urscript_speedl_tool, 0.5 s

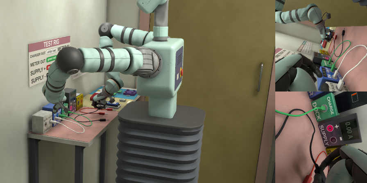R -174 610 1919, 8 90 42, -98 0 18, 3, tips 15 27 91, 15 48 92, 5 37 53. L -334 520 1578, -33 86 39, -31 30 -90, 8, tips 15 -25 91, 15 -54 92, 6 -36 62. Base. Camera 651, 1 25 97, 100 -6 0

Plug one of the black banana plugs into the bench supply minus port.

speedl(in_tool([0.004, 0.033, -0.005, -0.31, -0.02, -0.62]), a=5) # right
rq_move(253) # right
set_thumb([0.000, 0.000, -0.001]) # right
set_index([-0.001, -0.002, -0.001]) # right
set_middle([0.000, 0.000, 0.000]) # right
speedl(in_tool([0.000, 0.000, 0.000, 0.00, 0.00, 0.00]), a=5) # left
rq_move(230) # left
set_thumb([0.000, 0.000, 0.000]) # left
set_index([0.000, 0.000, 0.000]) # left
set_middle([0.000, 0.000, 0.000]) # left
set_base([0.000, 0.000, 0.000])
